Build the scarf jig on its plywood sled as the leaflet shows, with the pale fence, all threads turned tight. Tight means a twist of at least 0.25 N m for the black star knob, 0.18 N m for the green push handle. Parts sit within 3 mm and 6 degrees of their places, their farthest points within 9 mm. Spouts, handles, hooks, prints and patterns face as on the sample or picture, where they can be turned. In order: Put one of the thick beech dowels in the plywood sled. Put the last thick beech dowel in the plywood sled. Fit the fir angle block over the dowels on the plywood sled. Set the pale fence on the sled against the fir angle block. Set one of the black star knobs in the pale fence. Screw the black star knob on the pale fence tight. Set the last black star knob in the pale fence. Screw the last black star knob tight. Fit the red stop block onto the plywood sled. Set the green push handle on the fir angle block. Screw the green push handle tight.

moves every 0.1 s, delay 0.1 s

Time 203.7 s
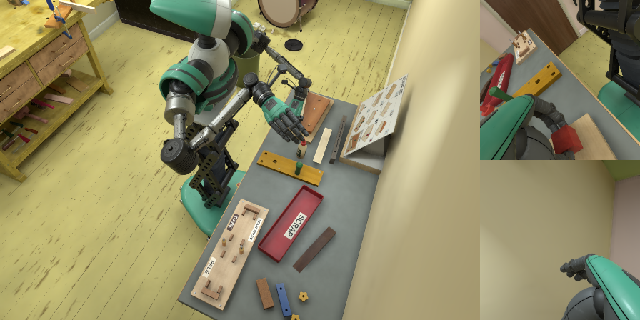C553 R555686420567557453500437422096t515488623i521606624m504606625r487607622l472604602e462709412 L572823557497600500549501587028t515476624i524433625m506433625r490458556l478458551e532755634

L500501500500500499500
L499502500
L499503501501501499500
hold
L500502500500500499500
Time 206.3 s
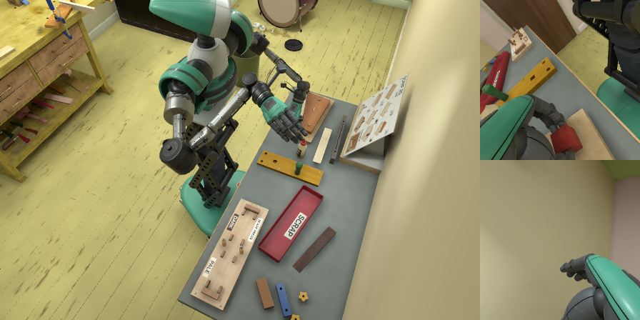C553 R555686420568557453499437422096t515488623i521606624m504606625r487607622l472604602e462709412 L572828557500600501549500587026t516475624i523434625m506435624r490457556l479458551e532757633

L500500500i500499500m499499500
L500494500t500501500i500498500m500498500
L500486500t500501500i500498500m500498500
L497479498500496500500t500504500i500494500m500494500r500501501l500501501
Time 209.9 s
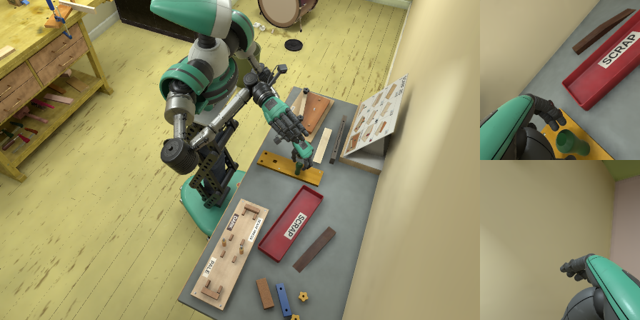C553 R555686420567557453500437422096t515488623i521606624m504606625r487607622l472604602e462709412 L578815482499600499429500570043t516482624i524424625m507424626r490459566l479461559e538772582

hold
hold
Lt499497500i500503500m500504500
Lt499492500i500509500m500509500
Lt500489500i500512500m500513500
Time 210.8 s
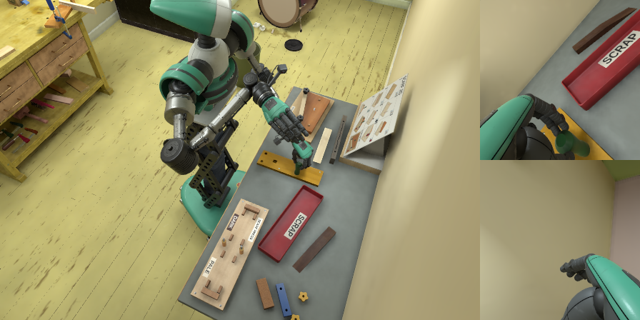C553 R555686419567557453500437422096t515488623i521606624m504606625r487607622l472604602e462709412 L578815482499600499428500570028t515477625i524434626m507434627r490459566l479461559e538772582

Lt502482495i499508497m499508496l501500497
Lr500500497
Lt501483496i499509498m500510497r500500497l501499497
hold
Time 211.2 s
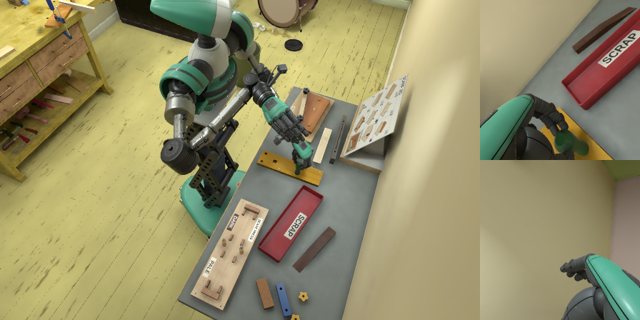C553 R555686419567557453500437422096t515488623i521606624m504606625r487607622l472604602e462709412 L578816482499600499428500570026t515475624i524434625m506434625r490459563l479461557e538772582

Lr500500497l500500498
Ll500500498
Lr499500497l500500498
hold
hold
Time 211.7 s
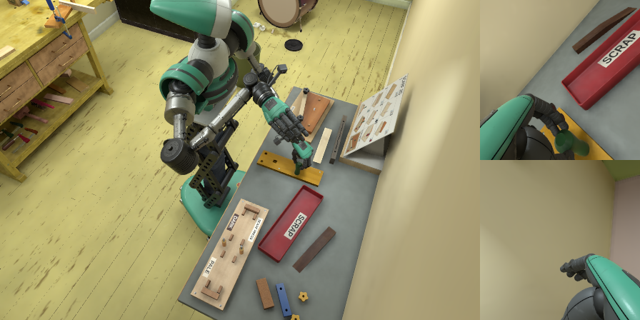C553 R555686419567557453500437422096t515488623i521606624m504606625r487607622l472604602e462709412 L578816482499600499428500570026t515475624i524434625m506434626r490460559l479460553e538772582

L500490500500499500500r500499498l500499499
L501480500500496500500
L505475503500490500500
L510477507500485500500t500482495r500499499l500499499e506496497
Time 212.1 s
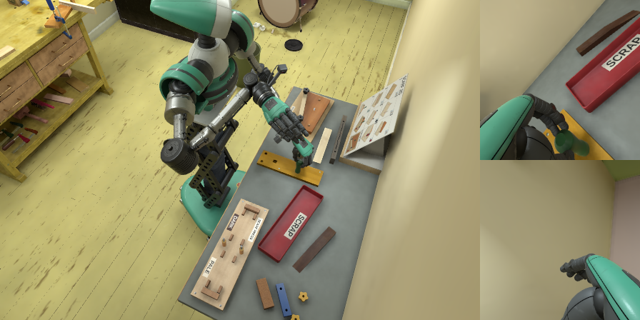C553 R555686419567557453500437422096t515488623i521606624m504606625r487607622l472604602e462709412 L579810482499600499425500567026t515475624i524434625m506435626r490459557l478459552e538772581

L518484514500482500500e507495500
L526492519500481500500e505497502
L530498522500481500500
L530499522500481500500
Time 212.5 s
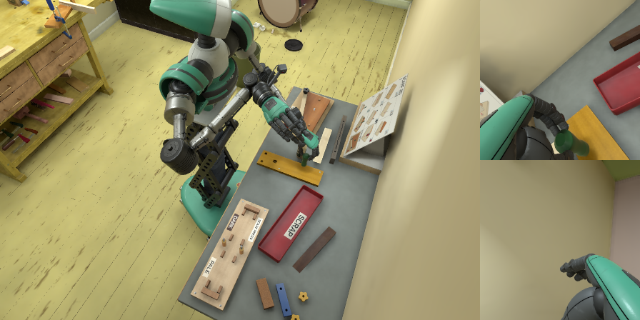C553 R555686419567557453500437422096t515488623i521606624m504606625r487607622l472604602e462709412 L587805488499600499411500545026t514475624i524434625m506434626r490458556l478459551e540771581

L530498522501481500500
L530497522501481500500
L529497521500481500500
L528498522500481499500
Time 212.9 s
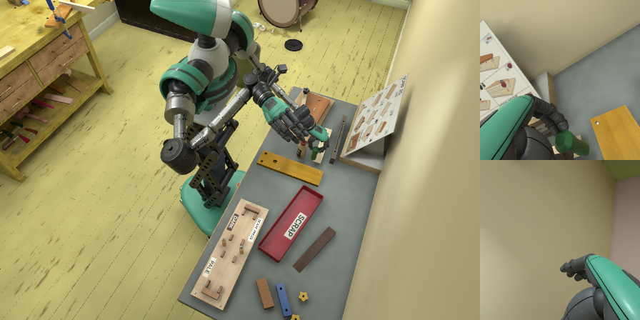C553 R555686419567557453500437422096t515488623i521606624m504606625r487607622l472604602e462709412 L600804498499600499402499519026t514475624i524434625m506434626r490458556l478459551e541770581

L527498523500481499500
L525497525500481500500
L522498527501481500500
L519498528501481500500
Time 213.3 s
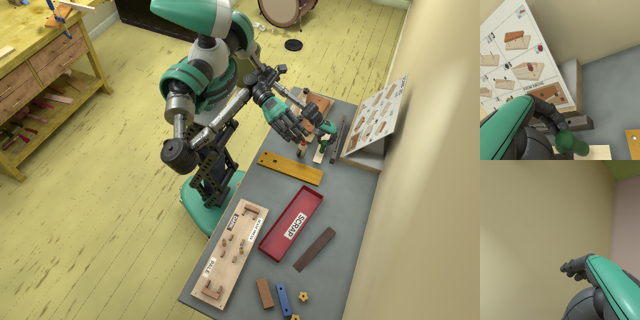C553 R555686419567557453500437422096t515488623i521606624m504606625r487607622l472604602e462709412 L611804508499600498400499491026t514475624i524434625m506434626r490458556l478459551e543769579

L517498529500481500500e505497503
L515497530500482499500e505497505
L512497530501482499500
L508498529501481500500
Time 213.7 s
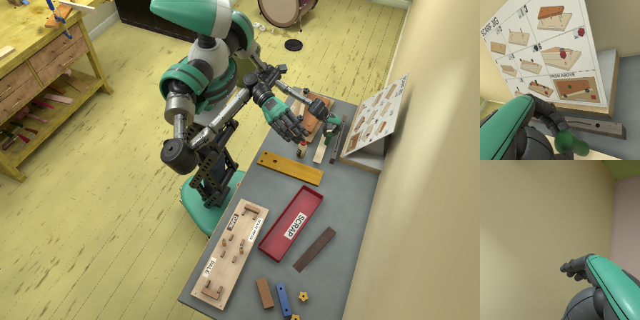C553 R555686419567557453500437422096t515488623i521606624m504606625r487607622l472604602e462709412 L618803520500600499406500465026t514475624i524434625m506434626r490458556l478459551e544768581

L505498529500481500500
L504498529500481500500
L502498531500481500500
L500499532501481500500
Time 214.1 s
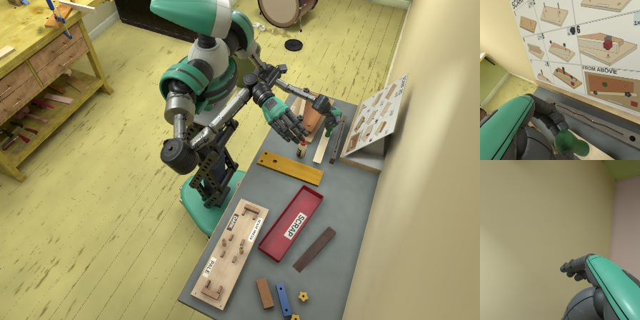C553 R555686419567557453500437422096t515488623i521606624m504606625r487607622l472604602e462709412 L620802532501600499420500440026t514475624i524434625m506434626r490458556l478459551e544768582

L499498533501481500500
L497498534500481500500
L495498535500481500500
L494498536500481501500t502482495r500499499e498502512
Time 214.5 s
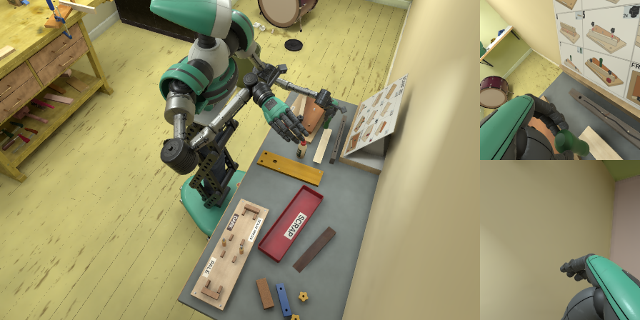C553 R555686419567557453500437422096t515488623i521606624m504606625r487607622l472604602e462709412 L619802547501600499440500420026t514475624i524434625m506434626r490458556l478459551e543769584

L493498536500481501500
L493498536501481500500e491506502
L493498535501481500500e481511485
L492498536500481500500e478512475
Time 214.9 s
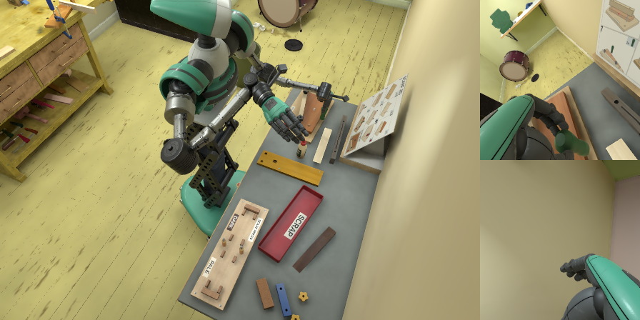C553 R555686420567557453500437422096t515488623i521606624m504606625r487607622l472604602e462709412 L616801562501600499464500407026t515475624i524434626m506434626r490457556l478459551e540771588

L492498536500481500500e481508475
L492499536501481501500e487504478
L492500535501482501500e492501481
L493503532501482500500e495500484
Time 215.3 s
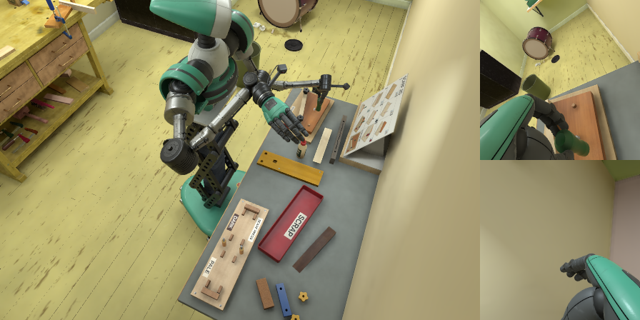C553 R555686419567557453500437422096t515488623i521606624m504606625r487607622l472604602e462709412 L613800575501600499487499401026t515475624i524434626m506434626r490457556l478459551e533775579

L496510521501485500500e498499489
L498517509501490500500
L499513502501495500500
hold
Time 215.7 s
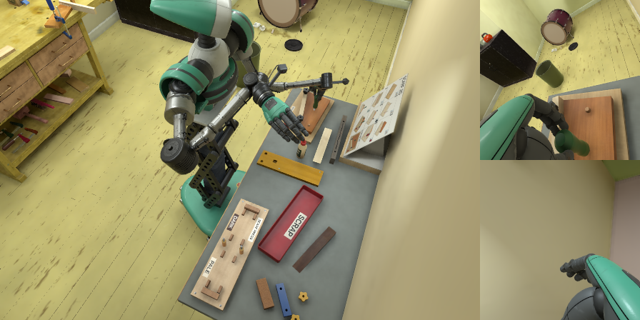C553 R555686420567557453500437422096t515488623i521606624m504606625r487607622l472604602e462709412 L611805585500600500510500400026t515475624i524434626m506434626r490457556l478459551e531775574

hold
hold
L501502500
L501505500501500500500
L501506499
